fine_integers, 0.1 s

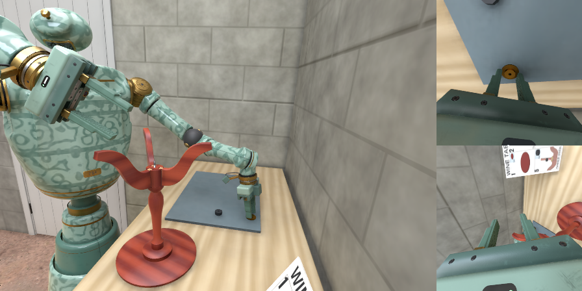R 617 -93 437, 63 57 -52, -32 -41 -85, 46. L 584 398 34, 17 4 -98, -25 97 0, 31. Base. Camera 993 -247 505, -65 71 -27, 73 69 4
61730,-9265,43671,-20189,7885,-5409,4568,58409,39762,3385,-3738,29421,277,3120,0,0,0

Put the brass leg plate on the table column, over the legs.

61715,-9264,43676,-20189,7885,-5410,4568,58343,39799,2825,-3734,29409,286,3120,-11,10,3
